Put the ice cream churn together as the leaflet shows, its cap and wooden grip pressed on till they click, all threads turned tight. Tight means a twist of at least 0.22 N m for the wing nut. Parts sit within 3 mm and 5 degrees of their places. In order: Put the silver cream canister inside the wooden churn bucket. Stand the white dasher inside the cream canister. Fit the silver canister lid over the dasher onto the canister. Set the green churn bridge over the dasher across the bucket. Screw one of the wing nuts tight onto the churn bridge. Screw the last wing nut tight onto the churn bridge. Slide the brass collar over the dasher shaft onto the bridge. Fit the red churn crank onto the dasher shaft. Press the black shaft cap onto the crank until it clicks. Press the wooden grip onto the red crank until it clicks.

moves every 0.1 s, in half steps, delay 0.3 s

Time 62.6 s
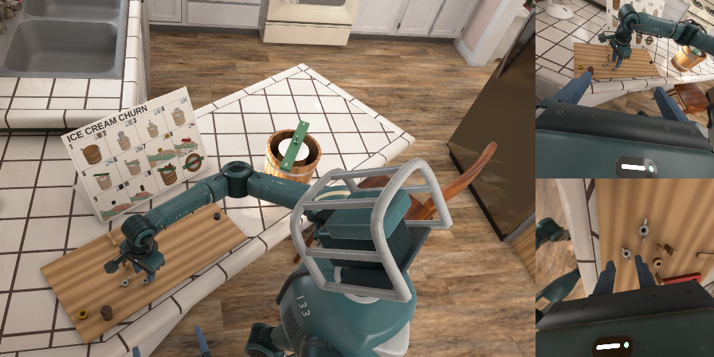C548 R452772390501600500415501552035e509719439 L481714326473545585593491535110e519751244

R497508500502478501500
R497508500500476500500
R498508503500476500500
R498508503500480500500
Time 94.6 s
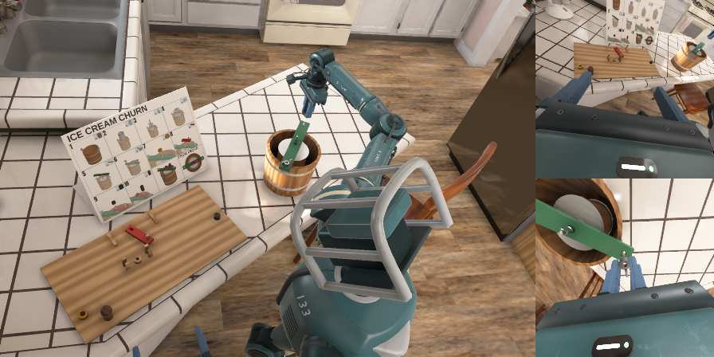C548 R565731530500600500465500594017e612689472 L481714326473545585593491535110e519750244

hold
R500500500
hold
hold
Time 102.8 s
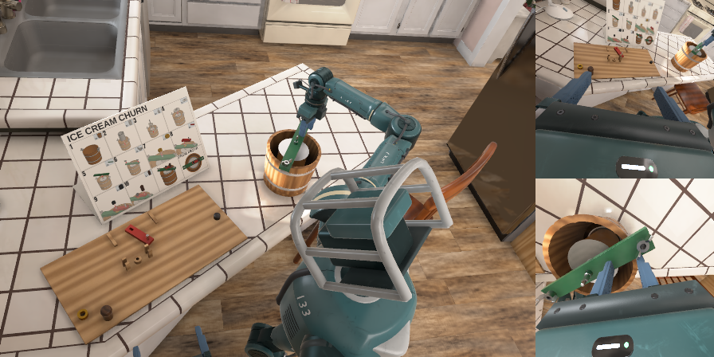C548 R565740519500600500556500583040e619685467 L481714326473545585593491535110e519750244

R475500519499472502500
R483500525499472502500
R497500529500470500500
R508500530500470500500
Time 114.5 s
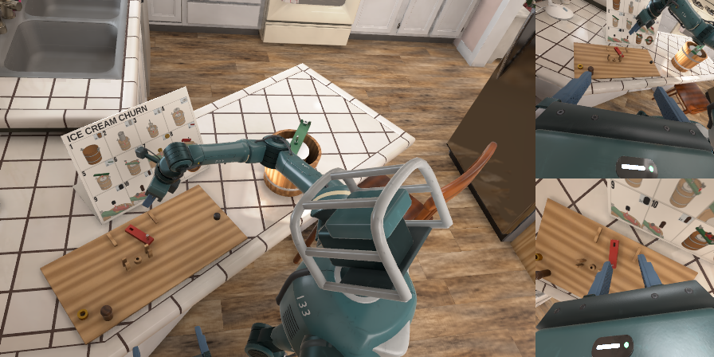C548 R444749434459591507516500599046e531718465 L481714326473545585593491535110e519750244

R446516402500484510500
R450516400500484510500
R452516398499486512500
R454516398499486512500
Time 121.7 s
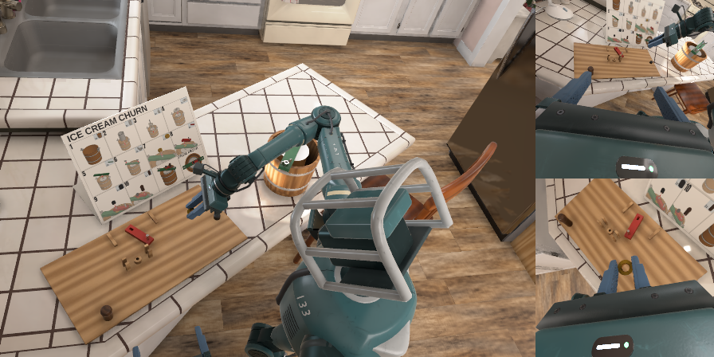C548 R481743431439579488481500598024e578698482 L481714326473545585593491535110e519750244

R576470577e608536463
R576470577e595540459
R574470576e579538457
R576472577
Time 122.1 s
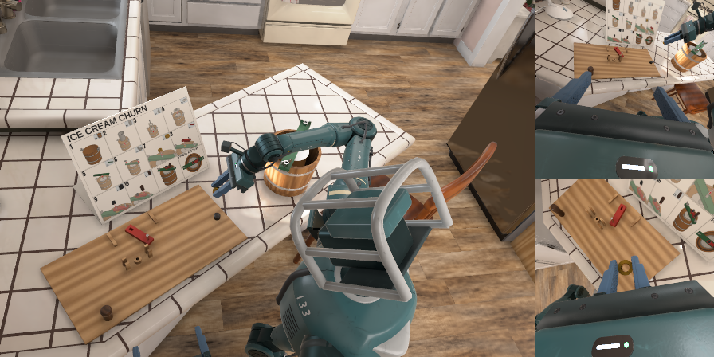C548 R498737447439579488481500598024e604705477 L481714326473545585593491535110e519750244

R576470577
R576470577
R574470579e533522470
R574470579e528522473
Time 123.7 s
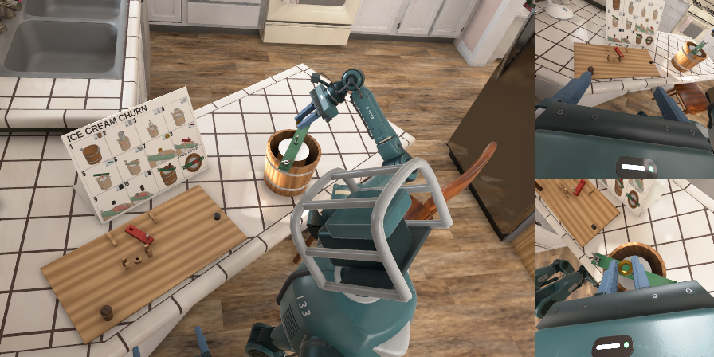C548 R554719503440579488481500598024e628715460 L481714326473545585593491535110e519750244

R500510500
R500506500
hold
hold
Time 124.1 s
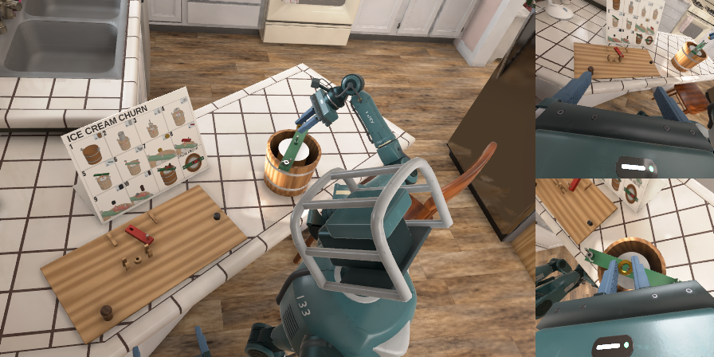C548 R555724504440579489481500598024e629717459 L481714326473545585593491535110e519751244

R500500500
hold
R500502500
R500512500499500502500
R499522502
R500526503
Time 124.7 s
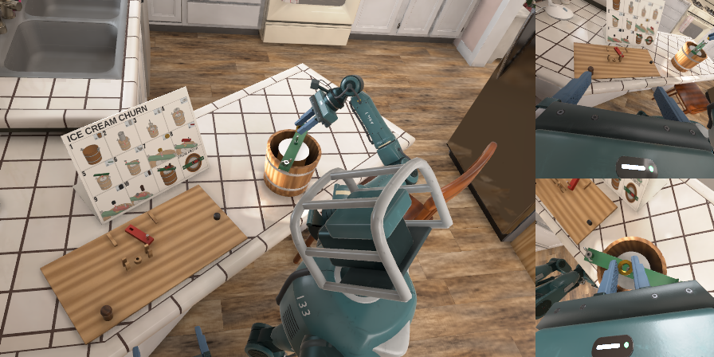C548 R555724504440579489481500598024e629717458 L481714326473545585593491535110e519750244

R500526500
R500526500
R500526500
R500524500
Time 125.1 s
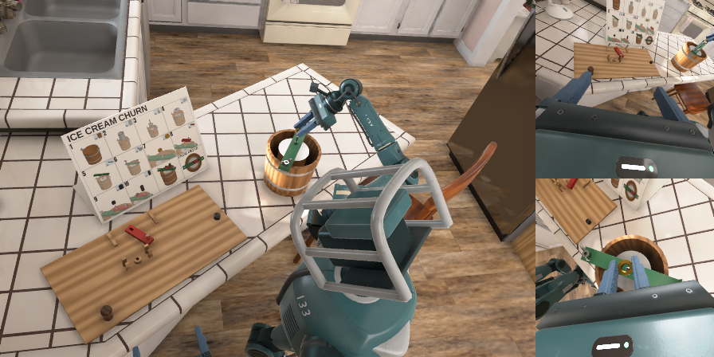C548 R555729504439579488481500598024e630719457 L481714326473545585593491535110e519750244

R500524500
R500524500e499516494
R500522500e499516494
R500518500e500508497
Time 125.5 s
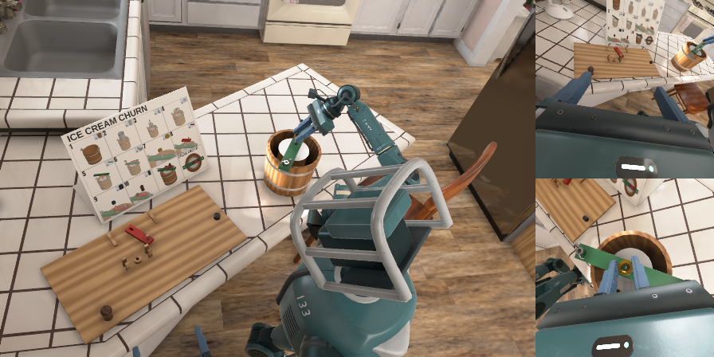C548 R555734504439579488481500598024e631720455 L481714326473545585593491535110e519750244

R500512500e502502497
R500506500
hold
hold
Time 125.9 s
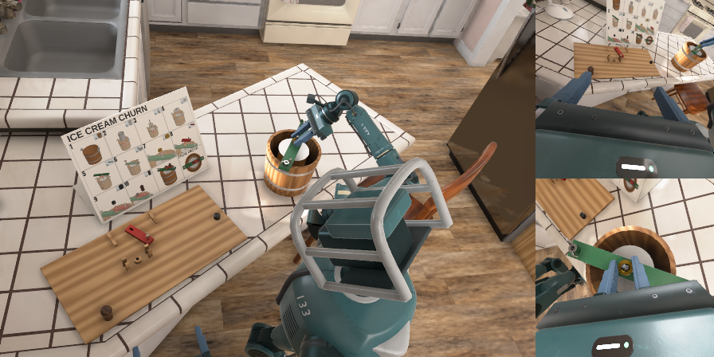C548 R555739504439579488481500598024e631722455 L481714326473545585593491535110e519750244

R500502500499500502520
hold
R500500500500500500500
hold
hold
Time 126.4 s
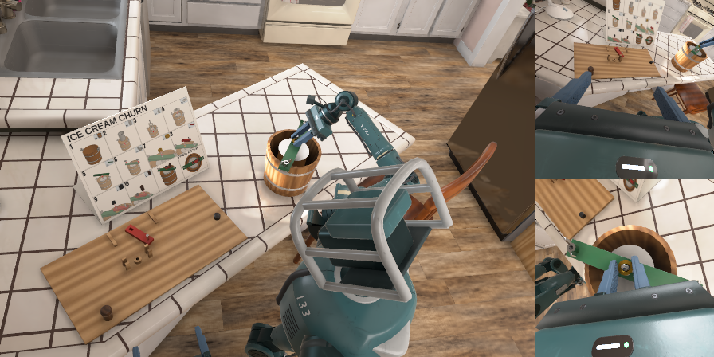C548 R555739504439578488482501598032e631722454 L481714326473545585593491535110e519751244

hold
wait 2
R500486500
R498470499500500500503
R489456495
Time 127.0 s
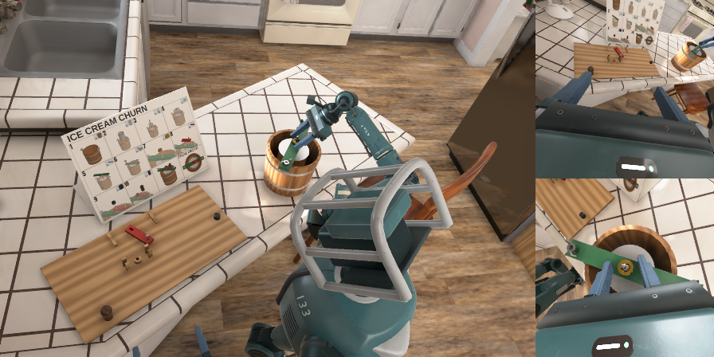C548 R555739504439578488481500598044e631722454 L481714326473545585593491535110e519750244

R478452487500504500500
R453472472500508500500
R431498459500512500500e493502507
R417516452500514500500e488504511
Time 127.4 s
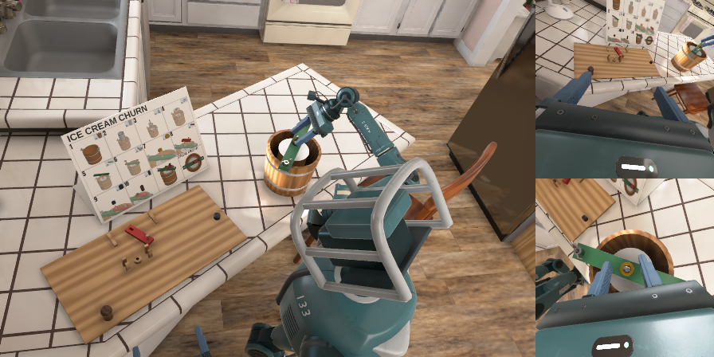C548 R553732503439578488482500598047e630719457 L481714326473545585593491535110e519750244

R409522449501514498500e487496515
R407524448501516498500e480488522
R408524446500516500500e476482527
R407524445500516500500e465478536
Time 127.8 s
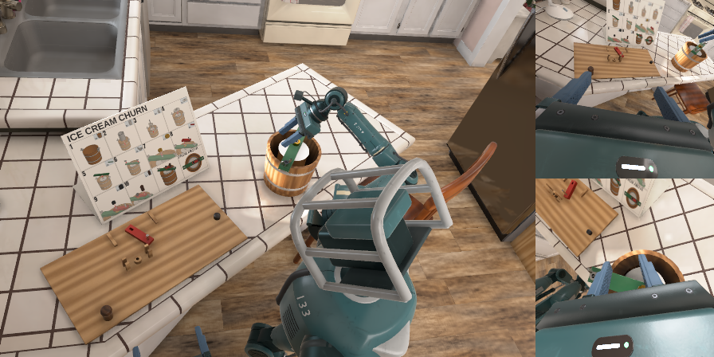C548 R538732494439579494491500600047e628719459 L481714326473545585593491535110e519750244

R407526445500516500500e453476543
R406524447500516500500
R407524448500514500500
R408524446500514500500
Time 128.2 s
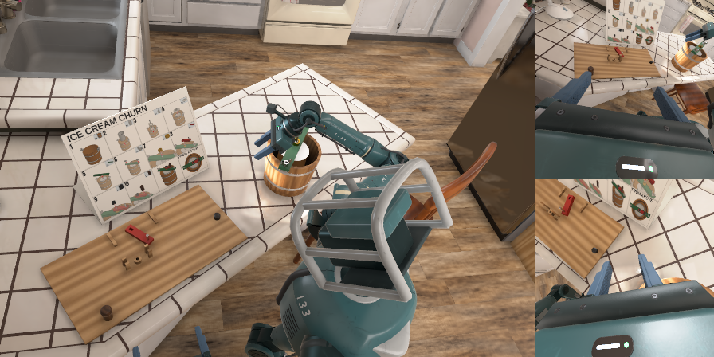C548 R518737483439579502503500600047e620714467 L481714326473545585593491535110e519750244

R408524446500516500500
R407524448498516499500
R407526448498516499500
R406526447500516500500
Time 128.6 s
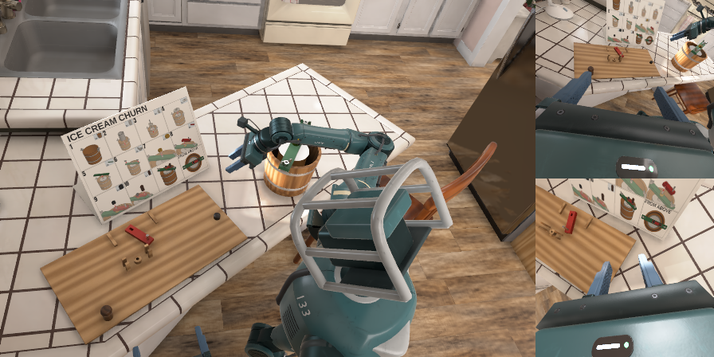C548 R498743471440580509514500599047e602705477 L481714326473545585593491535110e519750244

R407524445500516500500
R408524446501516498500e361468493
R407524448501516498500e364472481
R407522448500516500500e371478469
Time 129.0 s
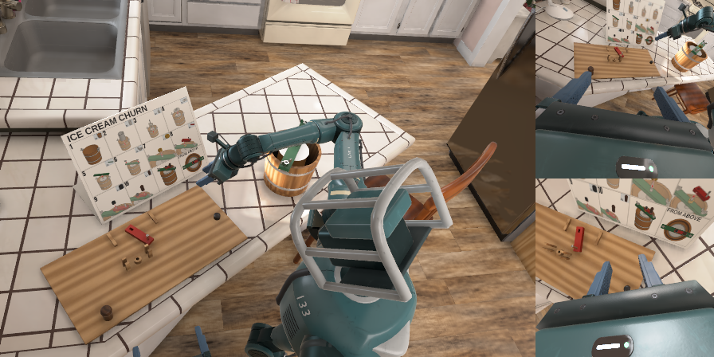C548 R478748459442580515525500597047e574698482 L481714326473545585593491535110e519750244

R408524446498516499500
R408524446500516500500
R410524447500516500500
R418524450500514500500
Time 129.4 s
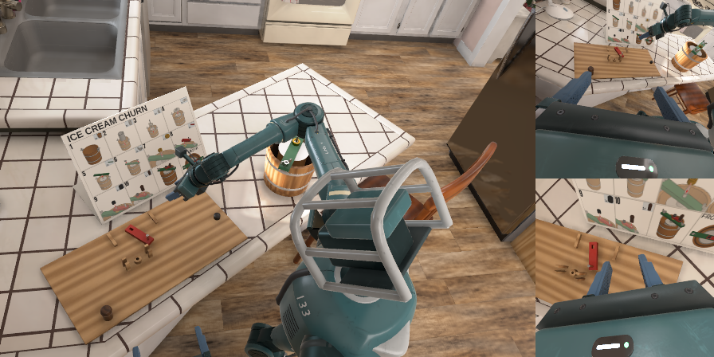C548 R458753447445581522536500593047e545693475 L481714326473545585593491535110e518751244

R429526458500512500500
R449534472500508500500
R470538484500504500500
R487538494
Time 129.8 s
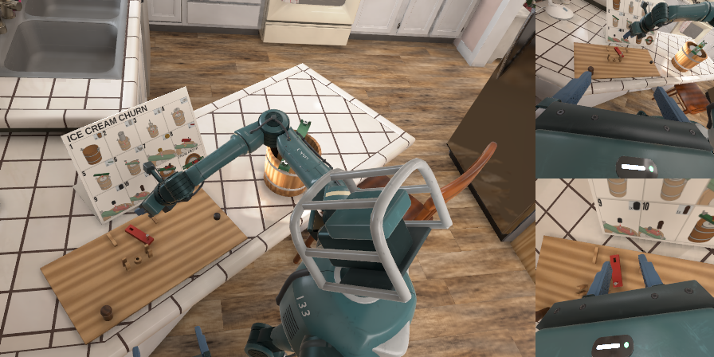C548 R439759435448581527546500589047e524695462 L481714326473545585593491535110e518751244

R496534499499502502500
R497526500
R499518502
hold
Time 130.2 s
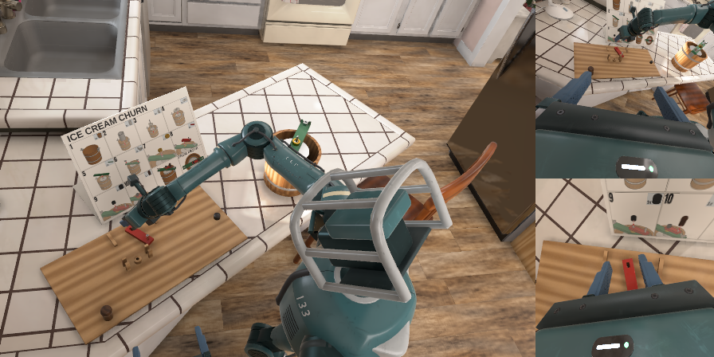C548 R433767432449581529549500587047e519700458 L481714326473545585593491535110e519751244

hold
hold
R502512501e497496498
R500524503e495502494
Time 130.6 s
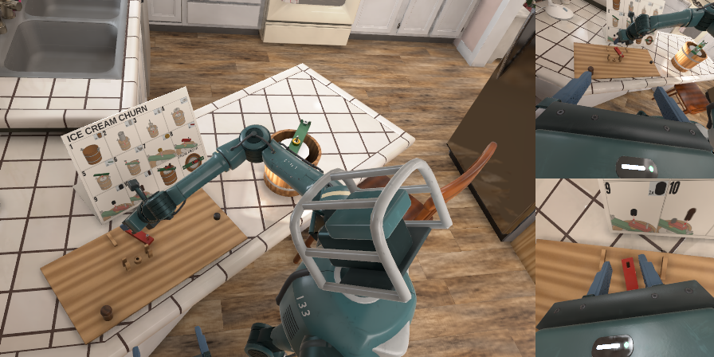C548 R433770432449581529550500587047e519701457 L481714326473545585593491535110e519751244

R499534502501498498500e496516495
R500542500e498524496
R502540501e498522496
R500530500e498514496
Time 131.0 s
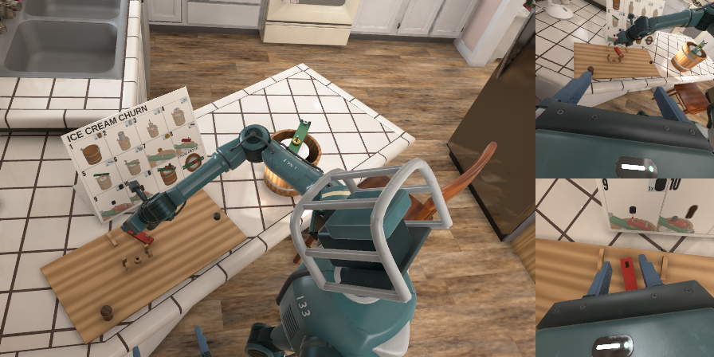C548 R433773433449581529550500587047e518702457 L481714326473545585593491535110e519750244

R500520500e498508496
R500516500
R500508500
hold
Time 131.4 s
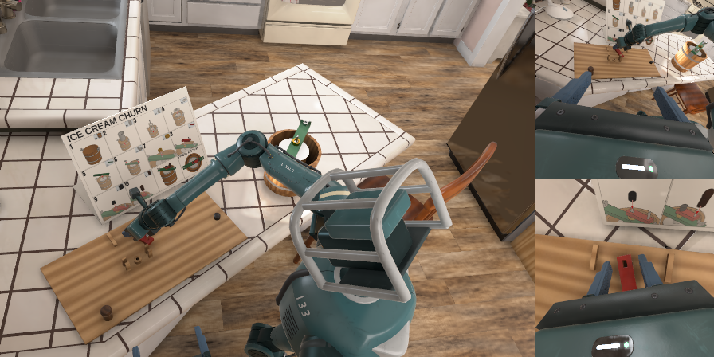C548 R433781433449581529549499587047e518706455 L481714326473545585593491535110e518751244

hold
R500500500498500499460
R500500500498500499460
R500500500500500500460
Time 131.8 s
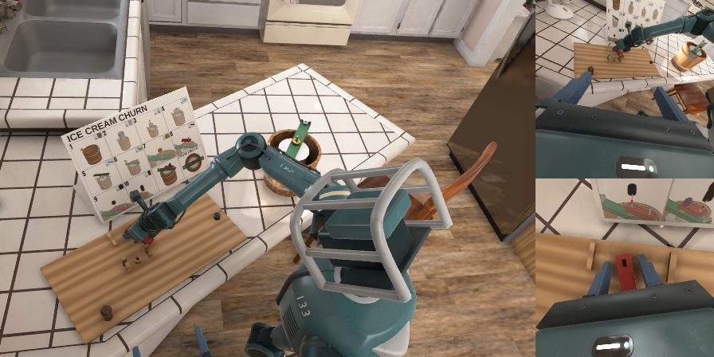C548 R433782433449581529549499587047e518707455 L481714326473545585593491535110e519751244

R500500500502500501467
hold
R500502500500500500500
hold
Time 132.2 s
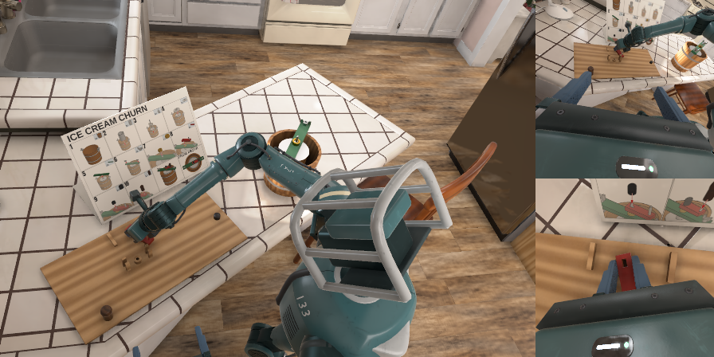C548 R433782433449581529549500587026e518707455 L481714326473545585593491535110e519751244

hold
R500486500
R500470500
R500444500
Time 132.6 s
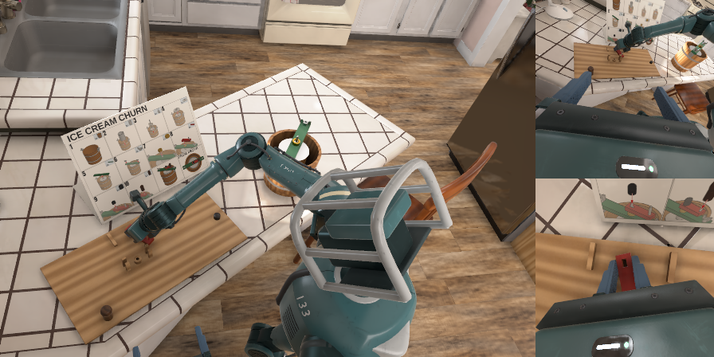C548 R433782433450582529549500587026e518707455 L481714326473545585593491535110e519751244

R500428500
R500436500
R500458500
R499480502
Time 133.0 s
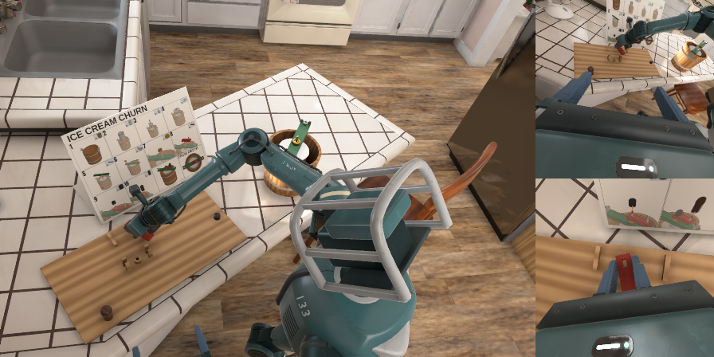C548 R433772433449581529549500587026e519702457 L481714326473545585593491535110e519751244

hold
R500498500
hold
B499500500
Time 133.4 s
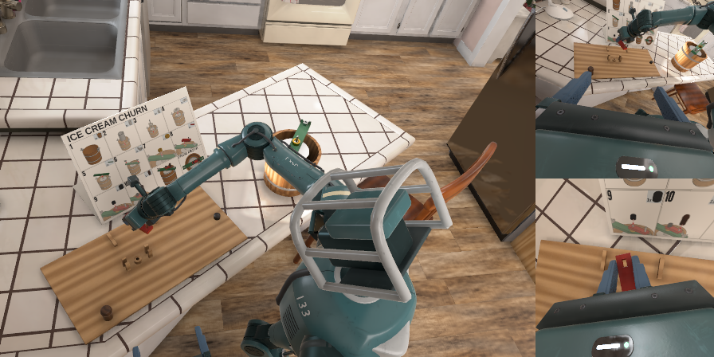C548 R433766433450581529549500587026e520699458 L481714326473545585593491535110e519751244

B496496500
B491488499
B486479499
B482473499
B480471500
B479471500
